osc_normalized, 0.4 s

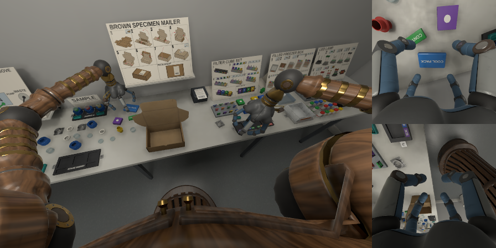R 417 -361 209, -5 23 -97, -70 69 20, 60, tips 0 -40 179, 39 0 179, 0 40 179, -40 0 179. L 800 354 93, -1 -1 -100, -45 89 0, 125, tips 0 72 179, 72 0 179, 0 -72 179, -72 0 179. Base. Head -8 56. Camera 108 -11 765, 56 -8 -83, -14 -99 0

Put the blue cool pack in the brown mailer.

[0.003, -0.006, -0.003, 0.000, 0.000, 0.000, 0.39, 0.000, 0.000, 0.000, 0.000, 0.000, 0.000, 0.000, 0.000, 0.000, 0.000, 0.000, 0.000, 0.163, -0.110, -0.090, -0.013, -0.002, -0.005, -0.29, 0.000, 0.000, 0.000, 0.000, 0.000, 0.000, 0.000, 0.000, 0.000, 0.000, 0.000, 0.000, 0.000, 0.000, 0.000, 0.000, 0.000]
